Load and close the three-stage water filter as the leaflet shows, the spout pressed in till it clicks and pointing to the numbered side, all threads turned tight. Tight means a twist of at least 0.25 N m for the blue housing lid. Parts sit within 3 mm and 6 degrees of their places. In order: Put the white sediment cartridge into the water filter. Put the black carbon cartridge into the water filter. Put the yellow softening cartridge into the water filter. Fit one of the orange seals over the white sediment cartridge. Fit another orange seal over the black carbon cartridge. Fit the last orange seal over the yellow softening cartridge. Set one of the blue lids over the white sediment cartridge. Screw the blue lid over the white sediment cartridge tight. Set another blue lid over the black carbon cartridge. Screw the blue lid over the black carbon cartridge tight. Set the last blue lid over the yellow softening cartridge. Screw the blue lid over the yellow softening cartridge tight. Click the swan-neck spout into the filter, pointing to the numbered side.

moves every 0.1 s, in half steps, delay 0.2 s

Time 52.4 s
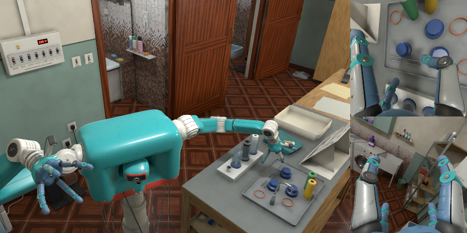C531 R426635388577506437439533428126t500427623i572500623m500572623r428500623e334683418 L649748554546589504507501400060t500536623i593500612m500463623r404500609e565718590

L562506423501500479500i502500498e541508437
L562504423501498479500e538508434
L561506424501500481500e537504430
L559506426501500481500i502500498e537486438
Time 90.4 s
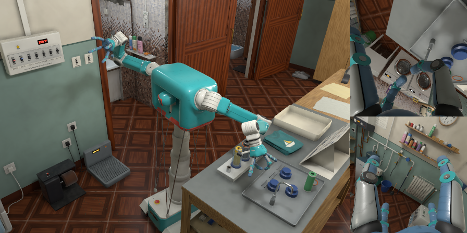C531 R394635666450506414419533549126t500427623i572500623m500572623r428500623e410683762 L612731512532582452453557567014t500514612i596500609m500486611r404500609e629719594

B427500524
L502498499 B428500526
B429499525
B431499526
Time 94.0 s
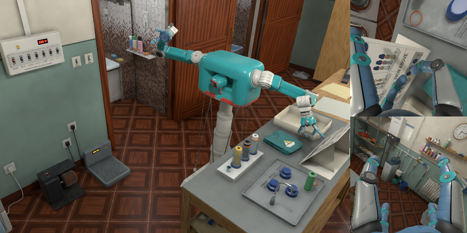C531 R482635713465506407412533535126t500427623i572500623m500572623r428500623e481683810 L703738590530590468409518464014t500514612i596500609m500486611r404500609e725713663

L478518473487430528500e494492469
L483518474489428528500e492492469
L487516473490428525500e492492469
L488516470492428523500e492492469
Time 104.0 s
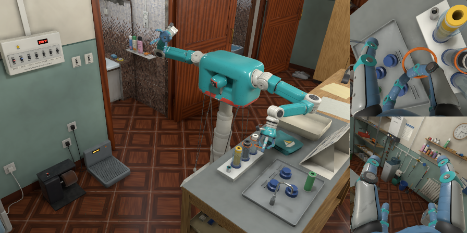C531 R482635713465506407412533535126t500427623i572500623m500572623r428500623e481683810 L628745570475590464411493546000t500505611i576500622m500494611r424500622e706700621

L455492516471566477500
L455492516471566475500
L455490518471566475500
L455490516470566473500
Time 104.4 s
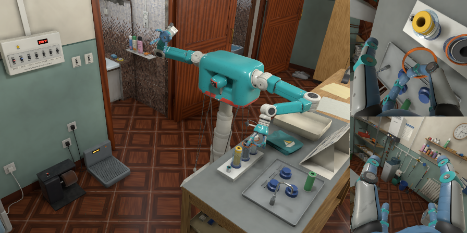C531 R481635713465506407412533535126t500427623i572500623m500572623r428500623e481683810 L616743573471586459453524585000t500505611i576500622m500494611r424500622e701694616

L455492516470564471500
L455492516470564471500
L455492518468562471500
L458492515470558473500
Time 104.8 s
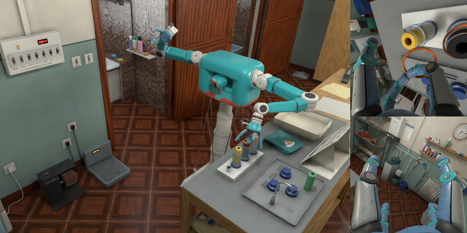C531 R482635713465506407412533535126t500427623i572500623m500572623r428500623e481683810 L606741576468583454505549587000t500505611i576500622m500494611r424500622e695693611

L473494509481536482500
hold
L501498502500502500500
hold
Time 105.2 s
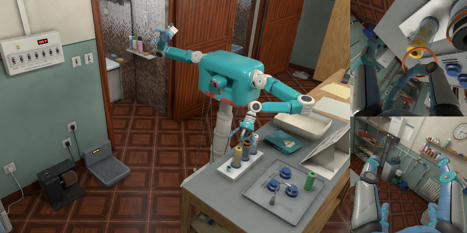C531 R481635713465506407412533535126t500427623i572500623m500572623r428500623e481683810 L598740579465580451544560567000t500505611i576500622m500494611r424500622e689695607

hold
L489508490496498499500
L479518483493496498500
L480526487
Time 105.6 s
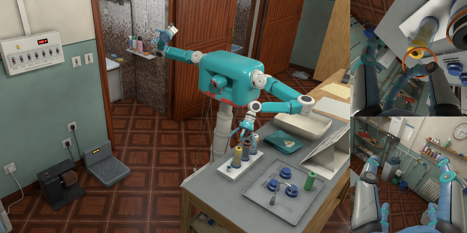C531 R481635713465506407412533535126t500427623i572500623m500572623r428500623e481683810 L598740579465580451547560565000t500505611i576500622m500494611r424500622e689695607

L490530492
L497526497
L500518500
L501508502
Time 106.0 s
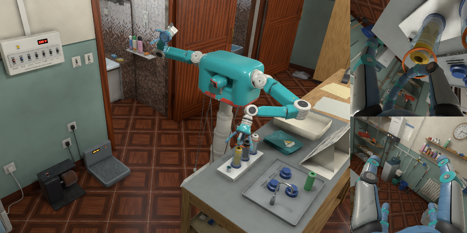C531 R481635713465506407412533535126t500427623i572500623m500572623r428500623e481683810 L594746576467579448546561564000t500505611i576500622m500494611r424500622e684702605

hold
hold
hold
Lt500496497m500507495
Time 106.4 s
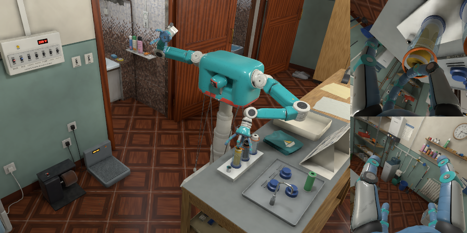C531 R481635713465506407412533535126t500427623i572500623m500572623r428500623e481683810 L594749576467579448546561564000t500505611i576500622m500494611r424500622e684704605

L500496500t500500499m500501500
Lt500502500m500498500
Lt500503500m500497500
Lt500506500i504500498m500494500r496500498
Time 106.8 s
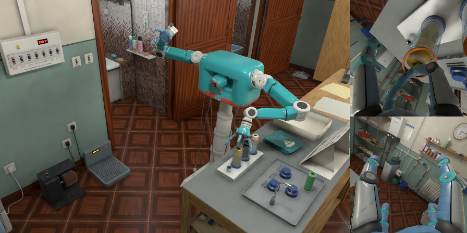C531 R481635713465506407412533535126t500427623i572500623m500572623r428500623e481683810 L594749576467579448546561564000t500505611i576500622m500494611r424500622e684704605

Lt500507500i512500493m500494500r488500494
Lt500507501i515500491r486500492
Lt500507502i513500492r486500491
Li510500493
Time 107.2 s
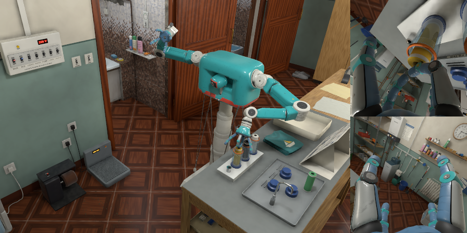C531 R481635713465506407412533535126t500427623i572500623m500572623r428500623e481683810 L594748576467579448546562564007t500510609i580500620m500489611r420500620e684704605

Lt500505503i506500495r494500495
L502500501t500505503r494500495
L502494501t500505503i502500498r497500497
L502482501t500505503r497500497
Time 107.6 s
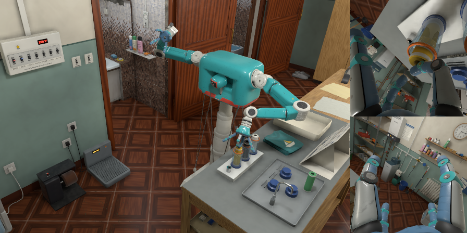C531 R481635713465506407412533535126t500427623i572500623m500572623r428500623e481683810 L594748576467579448546562564013t500513610i594500610m500487611r408500613e684704605

L502464499i503500497
L500452500t500498500
L501448502t500496499
L500458500i502500498e495486497
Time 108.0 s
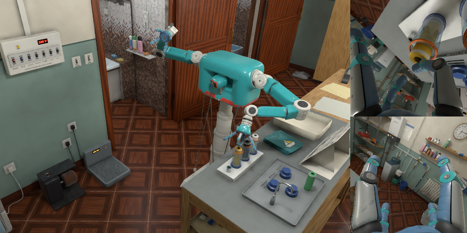C531 R481635713465506407412533535126t500427623i572500623m500572623r428500623e481683810 L594744576467579448546561564018t500518613i594500610m500487611r405500609e684701605

L502478499t500498499
hold
hold
hold
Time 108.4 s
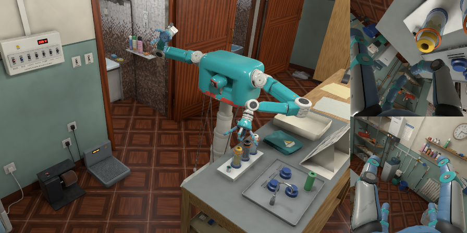C531 R481635713465506407412533535126t500427623i572500623m500572623r428500623e481683810 L594736576467579448546562564014t500514612i594500611m500487611r404500609e684698604

L501498502t500502502i501500499m500497503r501500501
Lt500515510i496500503m500485511r506500505
Lt500534514i488500508m500464515r514500510
Lt500548510i483500510m500454510r520500512
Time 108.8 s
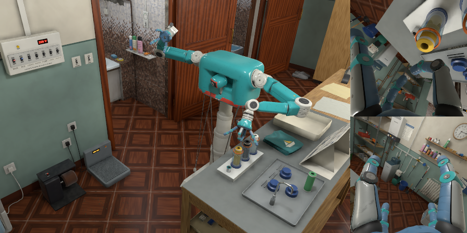C531 R481635713465506407412533535126t500427623i572500623m500572623r428500623e481683810 L594736576467579448546561564014t500514612i593500611m500486611r404500609e684698604

Lt500543501i486500507m500459502r518500510
Li492500503m500472497
Li498500500
Li502500498r502500501
